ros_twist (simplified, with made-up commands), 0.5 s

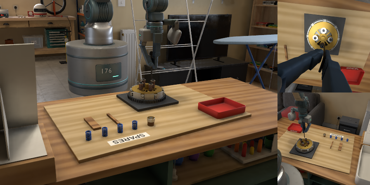R 524 41 176, 1 -1 -100, 19 98 -1, 4. Base. Camera 1462 -563 431, -82 47 -32, 49 87 1

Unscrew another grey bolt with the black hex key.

twist: {linear: {x: -0.002, y: -0.034, z: -0.002}, angular: {x: 0.02, y: 0.00, z: -2.11}}
gripper: {position: 0.000}
cmd_vel: {linear: {x: 0.000, y: 0.000}, angular: {z: 0.000}}
